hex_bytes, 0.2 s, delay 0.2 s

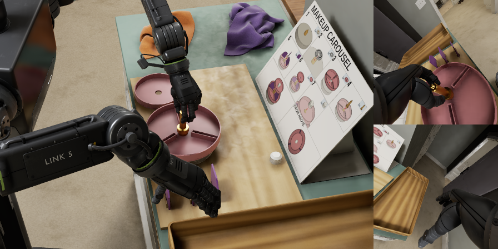R -3 827 653, 0 100 0, 100 0 -8, 81, tips 13 -10 103, 18 89 104, 3 90 105, -11 90 102, -24 88 86. L -13 1086 1139, -2 100 2, -48 -3 88, 24, tips 13 -21 104, 20 -58 105, 5 -58 105, -8 -34 55, -18 -33 49. Base. Camera 1205, 0 70 71, 100 0 0

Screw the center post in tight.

8008008008008008000008008008008008008008008008008008008008008008007FC7FF7F780B8093CCBD87F87D580080081780080081A800800800800800800800800800800
